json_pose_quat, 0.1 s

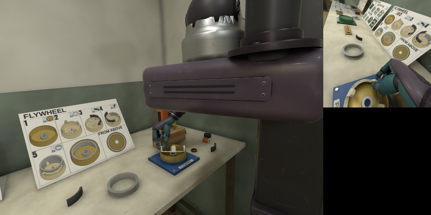R 330 -121 70, -16 29 -94, 82 57 3, 0, tips 15 37 124, 16 56 126, 6 44 74, -9 41 65, -21 40 59. Base. Camera -73 384 374, 60 -78 -20, -80 -60 -7
{"arm": {"position": [0.330, -0.121, 0.070], "rotation": [0.141, -0.456, -0.874, -0.090], "gripper": 0.000, "thumb": [0.015, 0.037, 0.124], "index": [0.016, 0.056, 0.126], "middle": [0.006, 0.044, 0.074], "ring": [-0.009, 0.041, 0.065], "little": [-0.021, 0.040, 0.059]}, "base": [0.000, 0.000, 0.000]}

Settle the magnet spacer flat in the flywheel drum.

{"arm": {"position": [0.330, -0.120, 0.070], "thumb": [0.015, 0.044, 0.122], "index": [0.017, 0.049, 0.124], "middle": [0.006, 0.044, 0.071], "ring": [-0.009, 0.041, 0.063], "little": [-0.021, 0.040, 0.057]}}
